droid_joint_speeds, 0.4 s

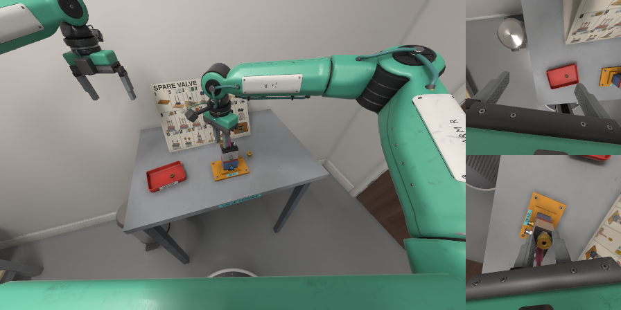R joints 107 13 -100 93 -74 83 -60, 552 34 164, 1 0 -100, 67 74 1, 28. L joints 124 50 -109 83 110 -100 31, 625 378 302, 0 0 -100, 0 -100 0, 110. Torso joints 588. Camera 137 1 530, 69 -1 -72, -1 -100 0

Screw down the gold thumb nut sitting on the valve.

[-0.07, 0.02, 0.08, 0.01, -0.06, 0.07, -0.86, 0.74, 0.00, 0.00, 0.00, 0.00, 0.00, 0.00, 0.00, 0.00, 0.000]
